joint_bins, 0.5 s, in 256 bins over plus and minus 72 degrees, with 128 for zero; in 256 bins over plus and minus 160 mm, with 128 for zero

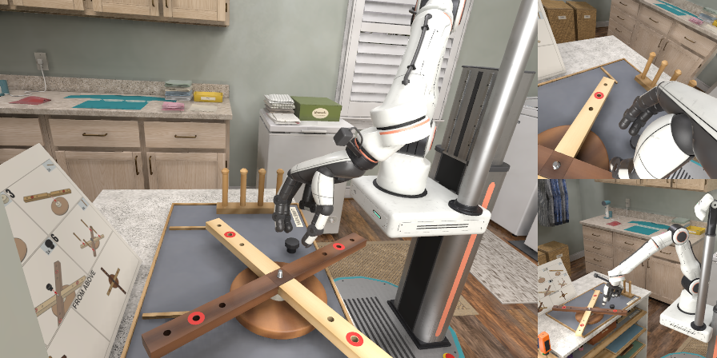R joints -52 15 110 -63 74 125, 501 330 98, 26 20 -95, 45 -89 -7, 50, tips 21 31 176, 34 102 178, 9 102 178, -14 57 94, -30 55 85. Torso joints 483. Camera 671 879 448, -17 -91 -39, -98 16 6

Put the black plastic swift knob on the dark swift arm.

135 136 121 133 143 103 94 128 128 128 128 128 128 128 128 128 128 128 128 128 128 128 128
